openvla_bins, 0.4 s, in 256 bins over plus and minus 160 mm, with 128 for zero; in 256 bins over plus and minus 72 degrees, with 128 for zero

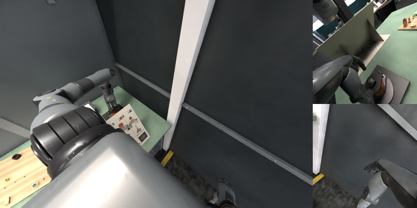R 308 454 547, 0 61 79, 64 -60 47, 96, tips 17 -13 122, 29 106 123, 6 107 125, -18 107 121. L -333 15 778, -2 64 77, -45 -69 56, 38, tips 17 -10 116, 27 -84 117, 6 -44 70, -13 -40 63. Base. Head 40 52. Camera 1545, 0 -62 -78

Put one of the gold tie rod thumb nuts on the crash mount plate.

128 128 128 128 128 128 255 128 128 128 128 128 128 128 128 128 128 128 128 128 128 127 128 128 128 102 128 128 128 128 128 128 128 128 130 128 127 129 128 128 128 128 128
